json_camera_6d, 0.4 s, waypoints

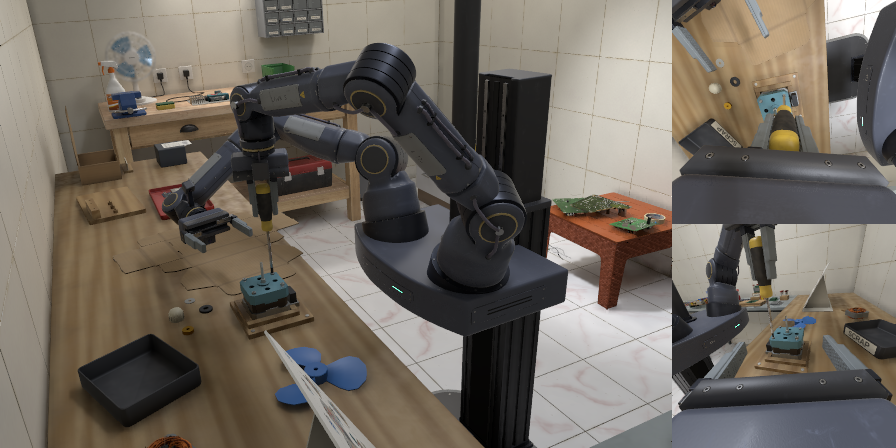R -250 34 1290, 65 32 -69, -76 29 -59, 110. L -147 -30 1179, 6 92 38, 99 -10 11, 29. Base. Camera 640, -5 -92 -38
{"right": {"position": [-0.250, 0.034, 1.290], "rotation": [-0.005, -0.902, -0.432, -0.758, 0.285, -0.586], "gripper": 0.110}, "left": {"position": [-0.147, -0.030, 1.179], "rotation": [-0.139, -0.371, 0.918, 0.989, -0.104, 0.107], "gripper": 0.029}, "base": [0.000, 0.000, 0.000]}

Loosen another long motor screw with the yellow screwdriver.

{"right": {"position": [-0.250, 0.033, 1.290], "rotation": [-0.005, -0.902, -0.432, -0.759, 0.285, -0.586], "gripper": 0.110}, "left": {"position": [-0.148, -0.028, 1.178], "rotation": [-0.899, -0.121, 0.422, 0.435, -0.369, 0.821], "gripper": 0.000}, "base": [0.000, 0.000, 0.000]}
